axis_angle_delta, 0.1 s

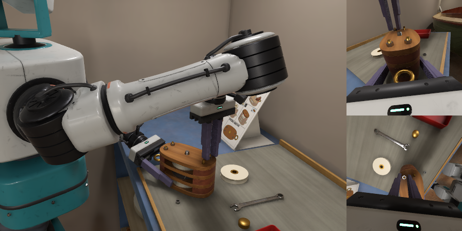R 481 -148 135, 0 0 -100, -100 5 0, 22. L 438 -60 34, 25 -92 -31, -96 -26 0, 98. Base. Camera -59 -652 552, 58 72 -38, 79 -62 1

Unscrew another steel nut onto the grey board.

right position: 0.0 0.0 0.0; gripper: 0.0
left position: 0.0 0.0 0.1; rotation: -0.53 -0.61 0.59 0.2; gripper: 8.8
